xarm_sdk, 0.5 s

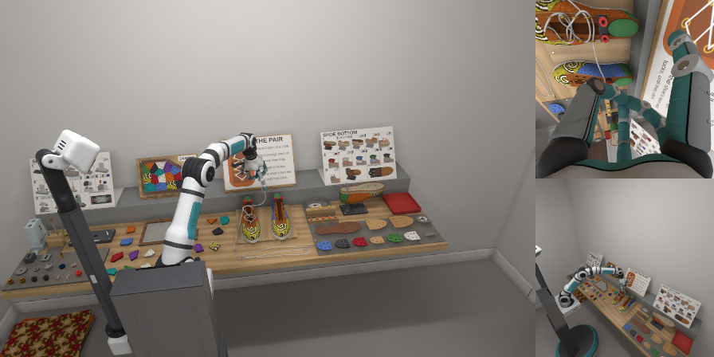R 688 -339 276, 26 -16 -95, 56 -78 28, 0, tips 0 -6 133, 89 -29 145, 5 5 133, -7 7 134, -90 -29 145. Base. Camera -833 -279 1203, 85 -6 -53, -10 -99 -5
arm.set_servo_cartesian([687.6, -339.4, 275.7, 163.5, -6.4, 37.7])
arm.set_gripper_position(0)
arm.move_thumb(0.0, -6.1, 132.7)
arm.move_index(89.4, -29.4, 144.6)
arm.move_middle(5.0, 4.9, 132.6)
arm.move_ring(-7.0, 6.7, 134.0)
arm.move_little(-89.8, -29.0, 145.1)
base.move(0.0, 0.0, 0.0)

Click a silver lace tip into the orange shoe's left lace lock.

arm.set_servo_cartesian([727.2, -305.8, 185.1, 179.8, 21.2, 79.8])
arm.move_thumb(0.0, 0.7, 126.8)
arm.move_index(89.8, -29.7, 144.3)
arm.move_middle(1.0, 1.9, 128.6)
arm.move_ring(-1.0, -0.3, 128.0)
arm.move_little(-88.8, -29.0, 145.1)
